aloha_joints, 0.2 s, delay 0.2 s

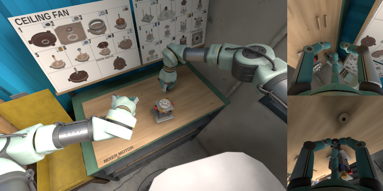R joints 87 9 -113 53 -101 83 -10, 621 -87 84, -1 0 -100, -88 -48 1, 22, tips 0 -18 146, 17 10 146, -17 9 146. L joints 74 46 -91 137 57 -102 -14, 507 154 196, 73 -10 -67, 54 68 49, 30, tips 0 23 147, 20 -11 146, -20 -11 146. Torso joints 392. Base. Camera 186 145 683, 56 -13 -82, -24 -97 -1
[1.289, 0.794, -1.592, 2.386, 0.994, -1.784, -0.237, 0.21, 0.000, 0.023, 0.147, 0.020, -0.011, 0.146, -0.020, -0.011, 0.146, 1.516, 0.149, -1.972, 0.920, -1.771, 1.442, -0.173, 0.16, 0.000, -0.018, 0.146, 0.017, 0.010, 0.146, -0.017, 0.009, 0.146, 0.392, 0.000, 0.000, 0.000]

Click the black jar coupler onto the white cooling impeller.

[1.289, 0.794, -1.592, 2.386, 0.994, -1.784, -0.237, 0.21, 0.000, 0.022, 0.147, 0.019, -0.011, 0.146, -0.020, -0.011, 0.146, 1.665, 0.231, -1.957, 1.286, -1.797, 1.494, 0.066, 0.05, 0.000, -0.008, 0.141, 0.003, 0.002, 0.138, -0.002, 0.001, 0.138, 0.392, 0.000, 0.000, 0.000]
